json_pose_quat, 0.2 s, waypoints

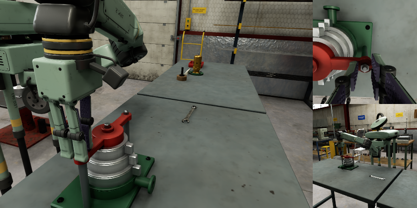R 592 -298 162, 0 0 -100, 1 -100 0, 21. Base. Camera 790 -538 359, -25 89 -38, 96 28 4
{"arm": {"position": [0.592, -0.298, 0.162], "rotation": [0.002, 1.000, 0.006, -0.001], "gripper": 0.021}, "base": [0.000, 0.000, 0.000]}

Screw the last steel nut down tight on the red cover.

{"arm": {"position": [0.594, -0.297, 0.162], "rotation": [0.003, 0.971, 0.239, -0.001]}}
